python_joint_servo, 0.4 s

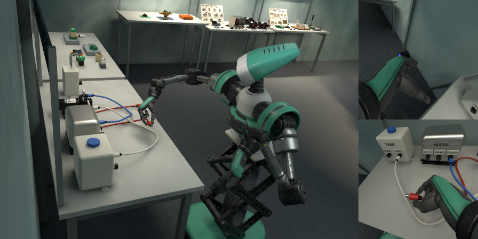R joints 53 75 -44 113 91 -53 50, 504 -213 112, -12 65 -75, 98 -5 -20, 6, tips 15 32 124, 15 63 125, 6 45 63, -10 43 56, -22 42 51. L joints 18 47 23 134 39 -101 105, 480 372 227, 67 -42 -61, -33 -91 26, 96, tips 15 12 123, 21 -106 124, 4 -106 125, -13 -107 122, -28 -104 102. Torso joints 234. Base. Camera 1040 1113 918, -41 -78 -47, -91 40 13
right.servo_j([0.929, 1.307, -0.768, 1.967, 1.593, -0.931, 0.873])
right.gripper.move(0.006)
right.move_thumb(0.015, 0.032, 0.124)
right.move_index(0.015, 0.063, 0.125)
right.move_middle(0.006, 0.045, 0.063)
right.move_ring(-0.010, 0.043, 0.056)
right.move_little(-0.022, 0.042, 0.051)
left.servo_j([0.321, 0.814, 0.398, 2.339, 0.675, -1.759, 1.838])
left.gripper.move(0.096)
left.move_thumb(0.015, 0.012, 0.123)
left.move_index(0.021, -0.106, 0.124)
left.move_middle(0.004, -0.106, 0.125)
left.move_ring(-0.013, -0.107, 0.122)
left.move_little(-0.028, -0.104, 0.102)
torso.move(0.234)
base.move(0.000, 0.000, 0.000)

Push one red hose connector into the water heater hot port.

right.servo_j([0.980, 1.245, -0.798, 1.986, 1.275, -1.004, 1.336])
right.gripper.move(0.000)
right.move_thumb(0.016, 0.049, 0.118)
right.move_index(0.018, 0.047, 0.119)
right.move_middle(0.006, 0.044, 0.063)
right.move_ring(-0.010, 0.044, 0.056)
right.move_little(-0.021, 0.041, 0.052)
